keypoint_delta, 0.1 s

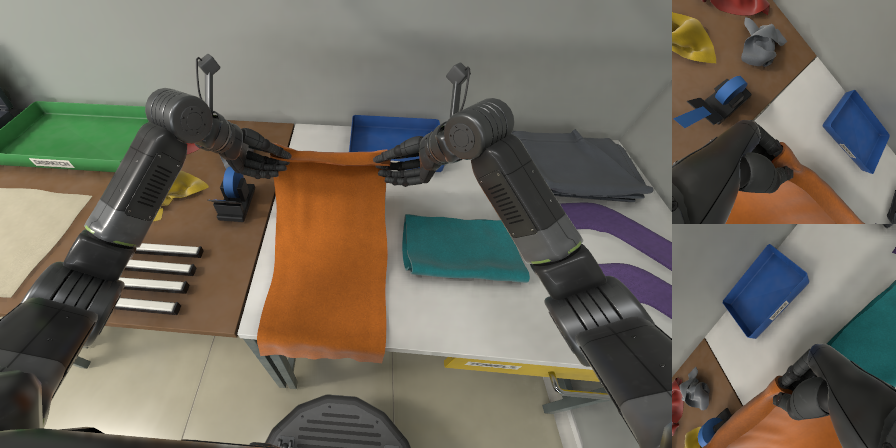R 95 427 494, -84 46 28, 54 71 46, 0, tips 14 39 125, 22 50 125, 4 47 125, -13 47 121, -28 49 109. L -109 427 511, 88 46 15, 46 -71 -53, 0, tips 13 -42 124, 21 -53 126, 2 -49 126, -13 -47 122, -28 -49 109. Base. Head 4 52. Camera 1438, 0 79 61, 100 0 0

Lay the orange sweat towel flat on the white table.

R501505507497497498502504502t505538480i497479490m501490495r500500500l500500500 L501505507499500500499501500t506465480i498523489m503511494r500499500l500500500
